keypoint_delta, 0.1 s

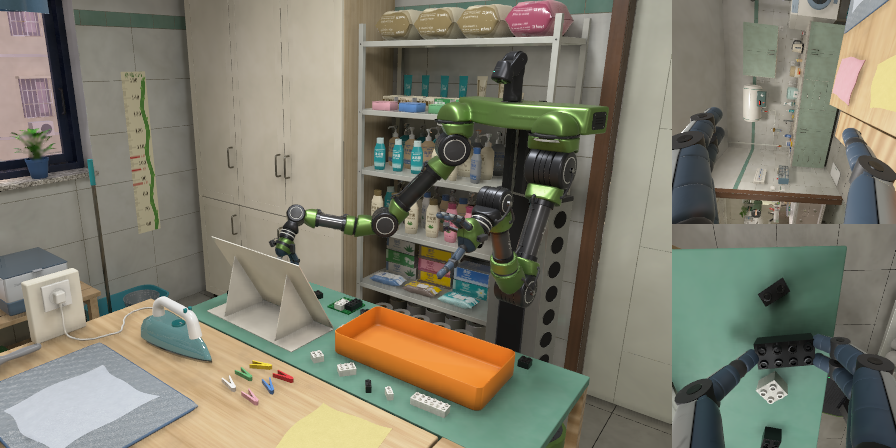R -197 806 1981, 0 100 0, 58 0 81, 57, tips 0 -36 144, 12 38 147, -12 38 147. L 260 433 1249, -72 0 -69, 0 100 0, 126, tips 0 75 145, 12 -74 147, -12 -74 147. Base. Camera 840, 0 29 96, 100 0 0

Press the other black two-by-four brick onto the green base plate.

R500460501507500511491500487t500533489i500471493m500470492 L500500500500500500501500500i500500500m500500500
